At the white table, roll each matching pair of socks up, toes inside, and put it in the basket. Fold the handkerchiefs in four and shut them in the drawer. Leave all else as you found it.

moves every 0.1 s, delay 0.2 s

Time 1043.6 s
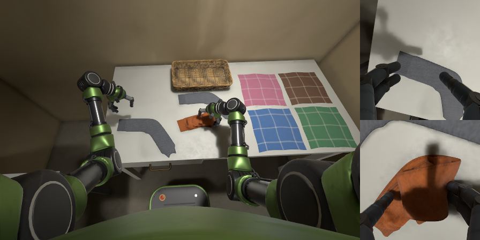C562 R543706365484598508588518455089t500446646i512552646m488552647e559651266 L425681370500600500595500530065t500542646i512460647m488460647e434643284 E497562

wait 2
Rt500498500i500504501m500502500
R502502499500500501500
R503501498500500500500t500497500i500505501m500503500
R504501498499500500500i500506500
R504502497499500500500t500500499i500503500m500500499
R504503497t500504500i500498500m500496500
R503503497t500502500i500499500m500497500
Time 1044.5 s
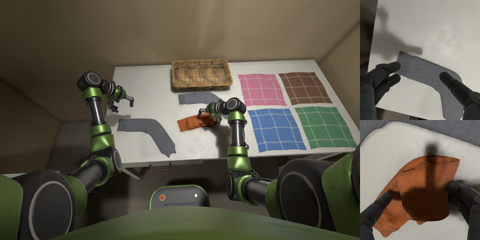C562 R544706364486599508588516455094t500444646i512554647m488555647e559651266 L425681370500600500595500530065t500542646i512460647m488460647e434643283 E497562

R502504497t500503501i500499500m500497501
R502504497501500502500t500506500i500497500m500495500
R501504497501500503500t500501500i500500499m500499500
R501503498502500504500t500504500i500497500m500497500
R500503498501500504500t500502500m500497500
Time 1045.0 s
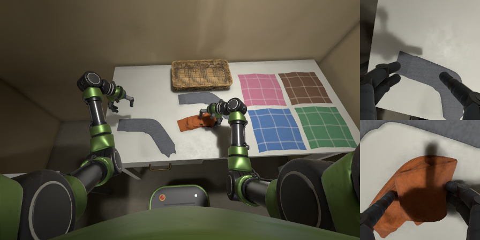C562 R545707364486599508588516455084t500449646i512550646m488550647e559651266 L425681370500600500595500530065t500542646i512460647m488460647e434643284 E497562

R501503498501500504500i500496501m500498500
R500504498502500504500t500506500i500493501m500495500
R500504498502500505500t500506500i500493501m500494500
R500504498502499505500t500508499i500491500m500492500
Rt500508499i500490500m500491500
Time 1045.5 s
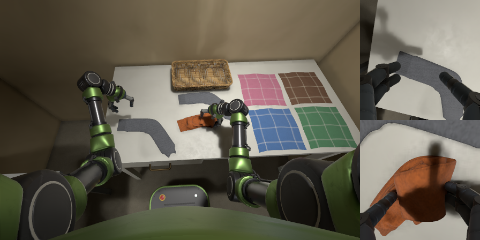C562 R545706364482598510587520455077t500453646i512547646m488548646e559651265 L425681370500600500595500530065t500542646i512460647m488460647e434643284 E497562

R499504499502500504500t500509499i500490500m500490500
R499503499502500505500t500508499i500491500m500490500
R500503499502500505500t500508499i500492500m500490500
R500503499502500504500t500507499i500492500m500491500
R500502499502500504500t500507499i500493500m500492500
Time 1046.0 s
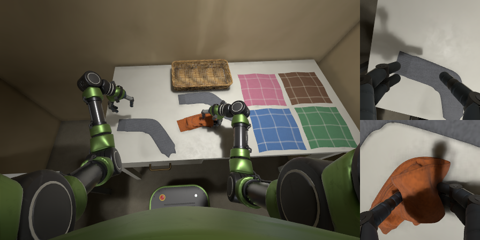C562 R545707364478597512586525456053t500465645i512535645m488537646e559651264 L425681370500600500595500530065t500542646i512460647m488460647e434643284 E497562

Rt500506500i500494500m500494500
R500501498501500504500m500495500
R500501498501500503500t500503500i500496500m500496500
R500501498502500503500t500502500i500497501
R501500499502500503500t500503500i500497501m500497500
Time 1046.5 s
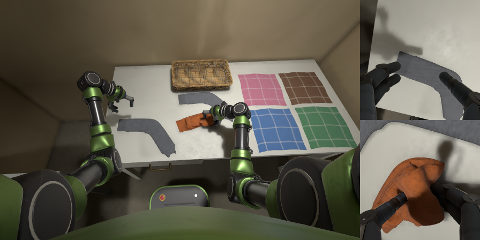C562 R545707364473595514585530456035t500474644i512525645m488527645e559651263 L425681370500600500595500530065t500542646i512460647m488460647e434643283 E497562

R501500499502500503500t500504500i500497501m500496500
R500500499501500503500t500505499i500497500m500496500
R500500499501500502500t500504500i500497500m500496500
R500500499501500502500t500502500i500499500m500498500
Rt500500501
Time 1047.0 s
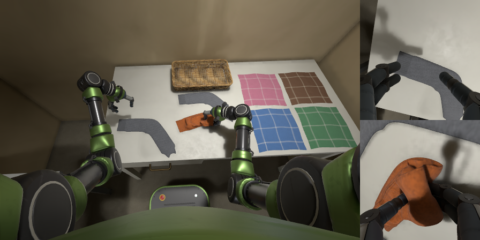C562 R545707363469594516583535457026t500478644i512520645m488522645e559652263 L425681370500600500595500530065t500542646i512460647m488460647e434643283 E497562

Rt500499501i500500501m500500501
Rt500499501
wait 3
R500500499
R500500499500499499500
R499499499499498497500
R498498500498496494500
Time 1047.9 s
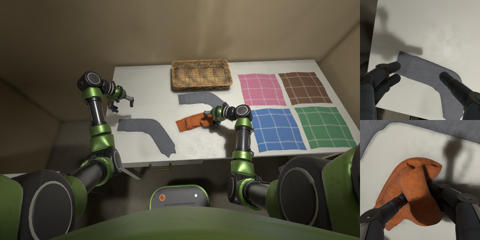C562 R545707363468593517583536457025t500477645i512519646m488521646e559652263 L425681370500600500595500530065t500542646i512460647m488460647e434643283 E497562

R497496500496495491500
R496495501495493489500
R496494501495492487500
R496494501495492487500
R496495500495492486500
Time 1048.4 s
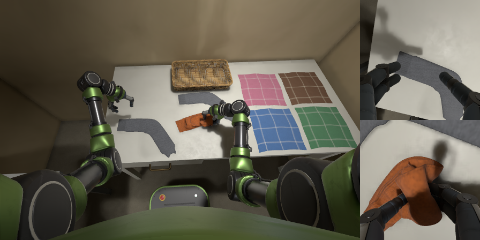C562 R544706364479597510590524462026t500478645i512520646m488521646e559651265 L425681370500600500595500530065t500542646i512460647m488460647e434643283 E497562

R495495500495492486500
R494495499496491486500
R493495499496491486500
R492495499497491486500
R492496499498491486500
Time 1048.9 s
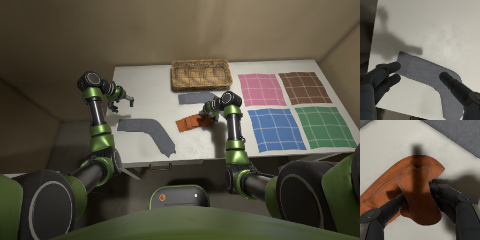C562 R543704363500600501597501474025t500478645i512520646m488521646e558650271 L425681369500600500595500530065t500542646i512460647m488460647e434643283 E497562

R492496499498491486500
R492497499498491486500
R491497499498492486500
R491497499498492486500
R491497499498491486500
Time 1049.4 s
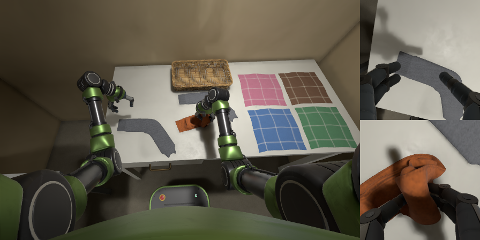C562 R540703363522598499597478488025t500478645i512520646m488521646e554649275 L425681369500600500595500530065t500542646i512460647m488460647e434643283 E497562

R491498498499491486500
R491498497500491485500
R491499497501491485500
R491499497501491486500
R490500497502491486500
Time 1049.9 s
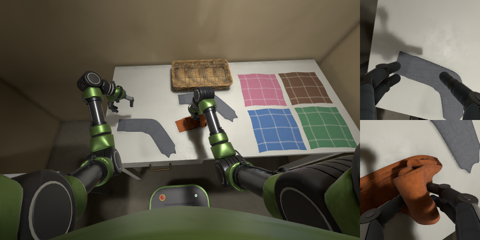C562 R536702363543590502590457501025t500478645i512520646m488521646e550648278 L425681369500600500595500530065t500542646i512460647m488460647e434643283 E497562

R490500497502491486500
R490500497502492486500
R491500498502492486500
R492500498502492486500
R493500498501493488500
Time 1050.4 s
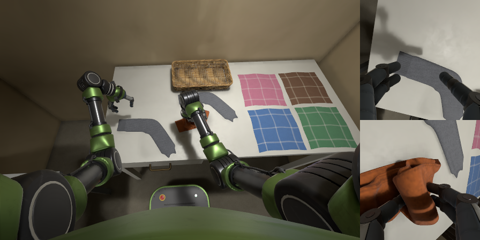C562 R532702362562578511577437511025t500478645i512520646m488521646e546647278 L425681369500600500595500530065t500542646i512460647m488460647e434643283 E497562

R494500498501494491500
R496500498501496494500
hold
hold
hold
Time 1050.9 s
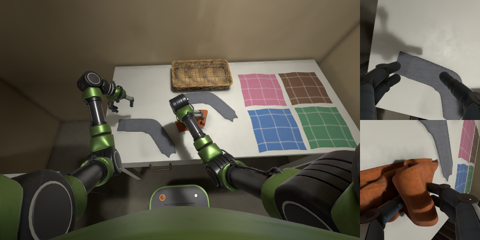C562 R529702362572567519565426517025t500478645i512520646m488521646e542647278 L425681369500600500595500530065t500542646i512460647m488460647e434643283 E497562

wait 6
R500499499500500501500
R499499499499500504500
R498498499498500507500
R498498498497500511500t500499500i500502500m500501500
R497498498497500513500t500497500i500504500m500503500
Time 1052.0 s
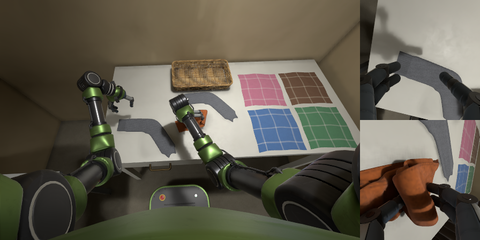C562 R529702362570569518567428517025t500478645i512520646m488521646e542647278 L425681369500600500595500530065t500542646i512460647m488460647e434643283 E497562

R496498498496500515500t500495500i500506500m500505500
R496498499496500516500
R496498498496500517500t500496500i500505500m500504500
R496497498496500517500t500496500i500504500m500504500
R497497498495500516500
